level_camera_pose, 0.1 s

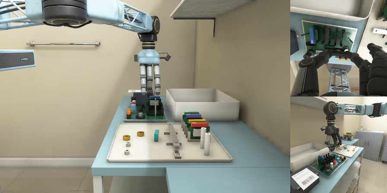R 15 181 1092, 0 100 -3, 9 -3 -100, 35, tips 0 -30 176, 30 95 176, 0 28 178, -30 95 176. Camera 321, 0 20 98, 100 0 0
R504545523500600497509497400035t500500500i500500500m500500500r500500500

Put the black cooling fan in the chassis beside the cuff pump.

R501547536500600497509497400020t500511497m500482494
